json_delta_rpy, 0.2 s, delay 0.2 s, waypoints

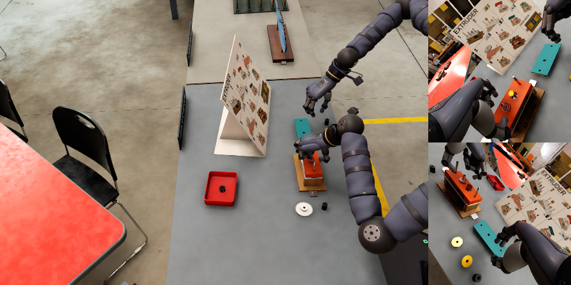R 475 -226 931, 0 0 -100, 83 56 0, 25, tips 15 27 124, 23 67 126, 6 67 126, -10 40 66, -21 39 60. L 476 27 937, 0 0 -100, -96 27 0, 31, tips 17 -15 111, 15 -78 111, 6 -44 75, -10 -40 66, -21 -39 59. Base. Camera 487 973 1923, 23 -68 -70, -96 -25 -7

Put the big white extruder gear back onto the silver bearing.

{"right": {"position": {"x": -40.3, "y": -35.4, "z": -32.0}, "rotation": {"roll": -0.1, "pitch": 0.0, "yaw": -0.6}, "thumb": {"thumb_x": 0.1, "thumb_y": -0.3, "thumb_z": 0.1}, "index": {"index_x": 0.1, "index_y": 0.2, "index_z": 0.0}, "middle": {"middle_x": 0.0, "middle_y": 0.2, "middle_z": 0.1}, "ring": {"ring_x": -0.1, "ring_y": 0.0, "ring_z": 0.1}, "little": {"little_x": 0.3, "little_y": 0.0, "little_z": 0.1}}, "left": {"position": {"x": -3.1, "y": 50.9, "z": 30.0}, "rotation": {"roll": 0.2, "pitch": -0.1, "yaw": 0.0}, "grip": 0.18, "thumb": {"thumb_x": -0.6, "thumb_y": -9.6, "thumb_z": -3.6}, "index": {"index_x": 1.5, "index_y": 9.5, "index_z": -2.4}, "middle": {"middle_x": 0.0, "middle_y": 0.0, "middle_z": 0.1}, "ring": {"ring_x": 0.0, "ring_y": 0.0, "ring_z": 0.2}, "little": {"little_x": -0.2, "little_y": 0.0, "little_z": -0.2}}}
